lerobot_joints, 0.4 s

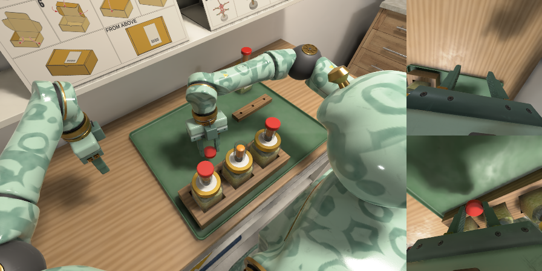R joints 110 7 -94 86 -101 105 -120, 442 37 99, -21 7 -98, -27 -96 -1, 39. L joints 132 47 -114 84 -106 112 -94, 552 319 180, 0 1 -100, 100 -1 0, 60. Torso joints 263. Base. Camera 135 260 662, 51 -34 -79, -59 -80 -4
{"right_j1.pos": 110.0, "right_j2.pos": 7.4, "right_j3.pos": -94.1, "right_j4.pos": 86.0, "right_j5.pos": -101.2, "right_j6.pos": 104.7, "right_j7.pos": -119.9, "right_grip.pos": 36, "left_j1.pos": 131.7, "left_j2.pos": 46.5, "left_j3.pos": -114.4, "left_j4.pos": 83.7, "left_j5.pos": -106.3, "left_j6.pos": 111.7, "left_j7.pos": -93.9, "left_grip.pos": 54, "t1.pos": 263.4, "forward.pos": 0.0, "left.pos": 0.0, "turn_left.pos": 0.0}

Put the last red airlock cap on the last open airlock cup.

{"right_j1.pos": 119.5, "right_j2.pos": 9.1, "right_j3.pos": -90.0, "right_j4.pos": 87.7, "right_j5.pos": -96.0, "right_j6.pos": 112.7, "right_j7.pos": -121.6, "right_grip.pos": 0, "left_j1.pos": 131.6, "left_j2.pos": 46.5, "left_j3.pos": -114.4, "left_j4.pos": 83.7, "left_j5.pos": -106.3, "left_j6.pos": 111.7, "left_j7.pos": -93.9, "left_grip.pos": 54, "t1.pos": 263.4, "forward.pos": 0.0, "left.pos": 0.0, "turn_left.pos": 0.0}
